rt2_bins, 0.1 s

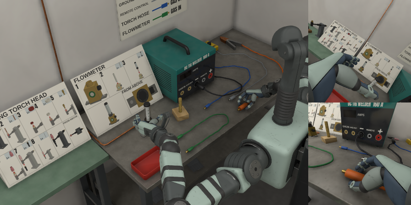R 384 -368 14, 15 68 -72, 99 -16 5, 31, tips 13 17 105, 20 61 105, 6 61 105, -8 34 56. L 490 201 296, 51 -83 -23, -83 -54 12, 81, tips 13 10 103, 18 -89 104, 3 -89 105, -11 -90 102. Base. Camera -298 1012 1322, 52 -56 -65, -76 -65 -6

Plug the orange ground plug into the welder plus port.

0 128 128 129 128 128 128 163 128 130 128 128 127 128 128 127 128 128 128 128 128 128 128 128 128 128 0 128 128 128 128 128 128 128 128 128 128 128 128 128 128 128
